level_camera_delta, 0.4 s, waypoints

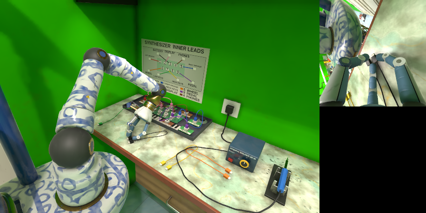R -121 526 686, -50 70 -51, 49 71 50, 20, tips 0 -18 147, 16 9 146, -15 9 146. Base. Camera 1427, 1 47 88, 100 -3 0

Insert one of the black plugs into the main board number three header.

R495500511500539500501i500500500m500500500 B500500500
